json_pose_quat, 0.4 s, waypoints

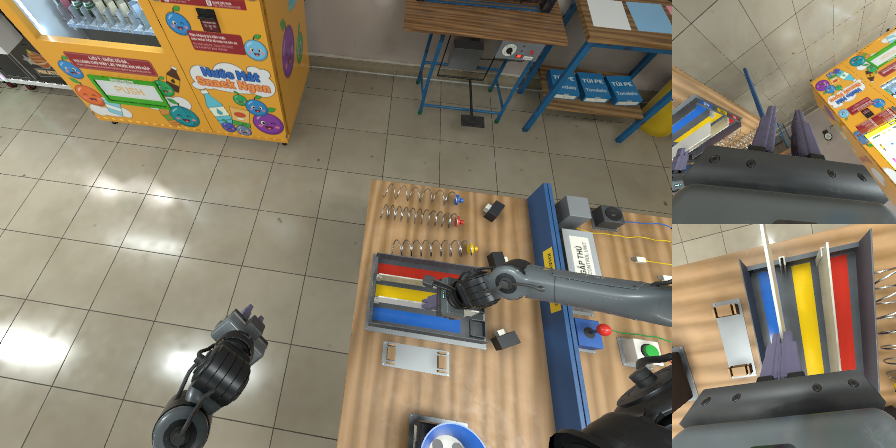R 262 -355 132, 20 26 -95, 79 -62 0, 3. L 418 66 325, 52 -25 -82, 85 25 46, 24. Base. Camera 215 -31 1044, 39 -22 -90, -49 -87 0
{"right": {"position": [0.262, -0.355, 0.132], "rotation": [0.074, -0.887, -0.432, -0.148], "gripper": 0.003}, "left": {"position": [0.418, 0.066, 0.325], "rotation": [0.290, 0.609, 0.735, 0.073], "gripper": 0.024}, "base": [0.000, 0.000, 0.000]}

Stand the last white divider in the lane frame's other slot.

{"right": {"position": [0.274, -0.364, 0.111], "rotation": [0.076, -0.886, -0.432, -0.152], "gripper": 0.000}}
